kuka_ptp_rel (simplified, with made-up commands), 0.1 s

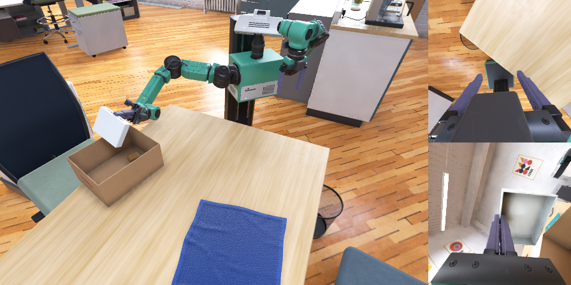R joints 69 123 -94 84 -76 -50 73, 329 -717 1009, 64 -58 49, 15 -54 -83, 2. L joints 147 6 -102 71 145 -104 67, 390 -26 1019, 0 0 -100, 0 -100 0, 80. Torso joints 530. Camera 1165 -629 1551, -70 25 -67, 33 94 0

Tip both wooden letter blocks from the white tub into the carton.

R: PTP_REL {A1 0.70, A2 -0.39, A3 -1.00, A4 0.40, A5 0.16, A6 -2.84, A7 -1.76}
R: GRIP(0.0)
L: PTP_REL {A1 0.03, A2 0.05, A3 0.00, A4 0.07, A5 0.01, A6 0.01, A7 0.02}
